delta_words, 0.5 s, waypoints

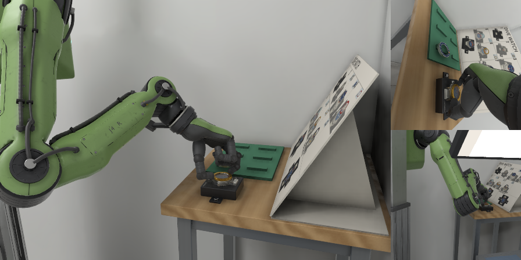R 50 301 685, 25 87 -43, 87 0 49, 22, tips 16 21 107, 17 72 108, 6 44 66, -10 42 58. Base. Camera 331, -1 27 96, 100 3 0

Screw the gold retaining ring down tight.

R left 1 down 1 tipaway 20 cw 39 tipleft 4 close 15t501506498i501494498m500501498r500500499 B500500500
